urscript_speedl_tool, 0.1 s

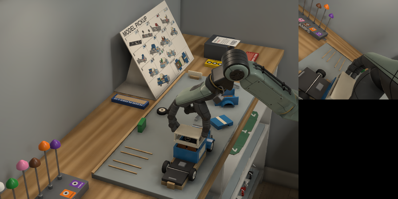R 110 796 1203, 1 100 1, -89 1 45, 75, tips 20 8 149, 31 102 150, 8 102 150, -13 52 67. Camera 937, -1 50 87, 100 2 0

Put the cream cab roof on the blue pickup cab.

speedl(in_tool([0.005, 0.008, 0.021, 0.03, -0.12, -0.08]), a=5)
rq_move(121)
set_thumb([0.000, 0.000, 0.000])
set_index([0.000, 0.000, 0.000])
set_middle([0.000, 0.000, 0.000])
set_ring([0.000, 0.000, 0.000])
